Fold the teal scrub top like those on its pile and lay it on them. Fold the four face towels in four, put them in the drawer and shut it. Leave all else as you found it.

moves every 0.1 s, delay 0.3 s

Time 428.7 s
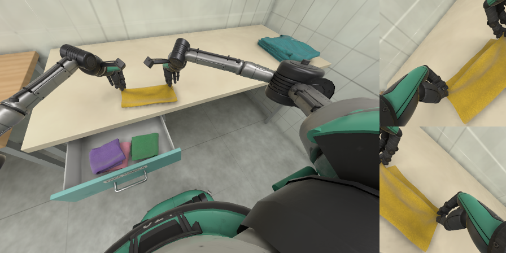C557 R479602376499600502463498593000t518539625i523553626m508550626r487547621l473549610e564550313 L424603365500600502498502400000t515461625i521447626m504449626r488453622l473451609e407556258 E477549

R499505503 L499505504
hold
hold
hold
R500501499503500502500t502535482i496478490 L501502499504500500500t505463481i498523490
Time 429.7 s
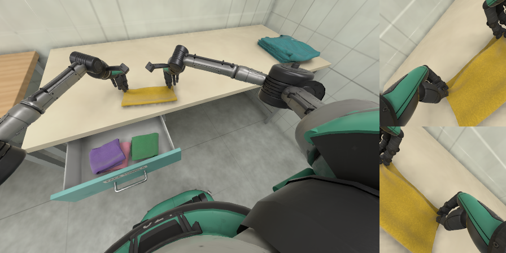C557 R479608379498600507464492593000t517540624i522555627m506551626r487550622l472552610e564554312 L423609369500600508498508400000t515460625i521446626m504448625r487449622l472447610e408559257 E477549

Rt500493500i500506500m499506500r500505499l501506499 Lt500506500i500494500m500496500r501495499l501494499
Rt500499500i500501500m500502500r500504500l500503500 L500500500i500499500
hold
Lr500499500l500499500
hold
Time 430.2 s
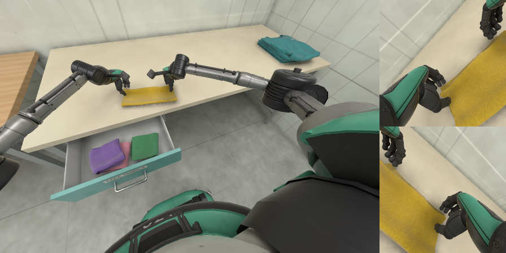C557 R478608379495599514464485592038t515520624i521573625m504573625r487572621l473575609e565555311 L423610369500599515499515401037t515479624i521427626m504428626r487428621l473426609e406561255 E477549

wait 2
R500501502496500498500 L499502502496500500500
R499502505492500497500 L499504504492500500500
R497503507491500496500 L499505505490500500500
R498503506492500496500 L499504505491500500500
R499502503495500498500e490495503 L499502503494500500500
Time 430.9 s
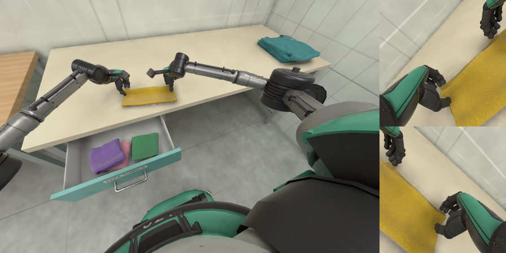C557 R478609380497600508464491593037t515521624i521573625m504573625r487573622l472575609e563554312 L423611370500600509499509400036t515479625i521428625m504428626r487428621l473425609e409559258 E477549

hold
hold
hold
Rt500503500i500497500m500497500r500497500l500497500 Lt500497500i500503500m500504500r500502500l500503500
Rt500505500i500495500m500495500r500495500l500495500 Lt500494500i500505500m500506500r500505500l500505500
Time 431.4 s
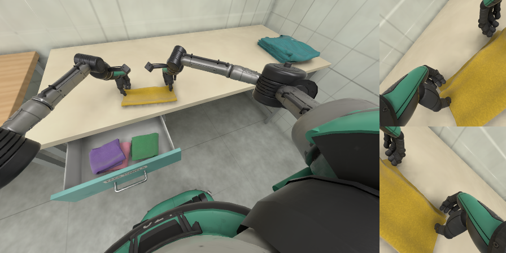C557 R477610381500600500464500593037t515521624i521573625m504573625r487573622l472575609e558553313 L423612371501600500498500400036t515479625i521428625m504428626r487428621l473425609e415556263 E477549

Ri500495500m500495500r500495500l500495500 Li500505500m500506500l500505500
Rt500504500i500495500m500495500r500494500l500495500 Lt500495500i500505500m500506500r500505500l500505500
Rt500503500i500495500m500495500r500494500l500495500 Lt500495500i500505500m500506500r500505500l500505500
Rt500503500i500495500m500495500r500494500l500495500 Lt500495500i500505500m500506500r500505500l500505500
Rt500503500i500495500m500495500r500494500l500495500 Lt500495500i500505500m500506500r500505500l500505500
